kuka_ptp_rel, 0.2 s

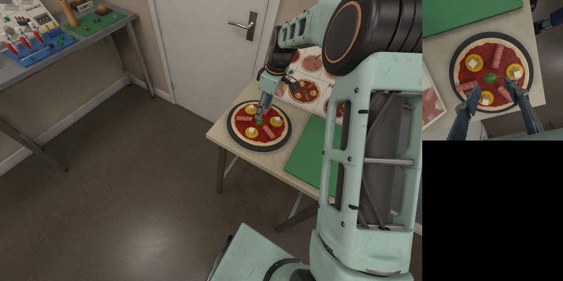R joints -30 45 1 80 -1 55 122, 530 300 104, 0 0 -100, -100 1 0, 59. Torso joints 409. Base. Camera -21 175 673, 46 31 -83, 56 -83 0

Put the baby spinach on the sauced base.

PTP_REL {A1 -0.24, A2 -4.13, A3 -0.21, A4 0.13, A5 0.24, A6 4.01, A7 -0.05}
